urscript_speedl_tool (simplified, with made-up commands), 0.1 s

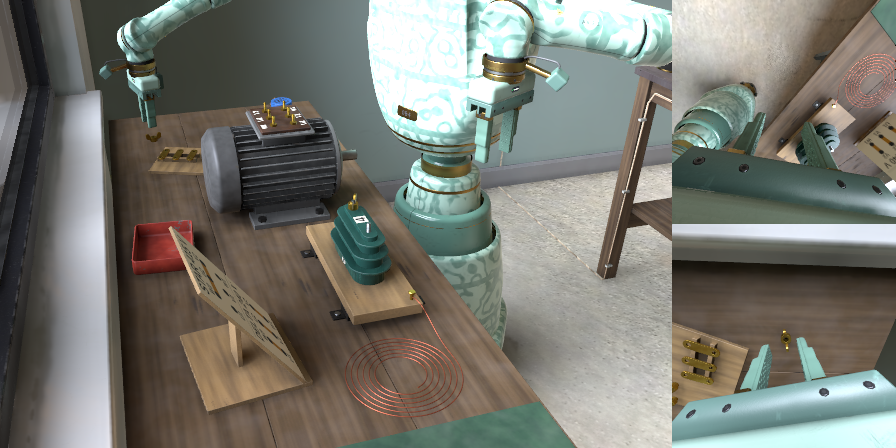R -470 656 1683, 0 100 1, -52 -1 85, 36. L 257 458 1051, 0 100 0, -74 0 -67, 52. Base. Camera 716, 0 49 87, 100 0 0

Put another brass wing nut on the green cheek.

right: speedl(in_tool([-0.006, 0.008, 0.101, 0.00, 0.00, 0.23]), a=5)
right: rq_move(172)
left: speedl(in_tool([0.000, 0.000, 0.000, 0.00, 0.00, 0.00]), a=5)
left: rq_move(135)
set_base([0.000, 0.000, 0.00])
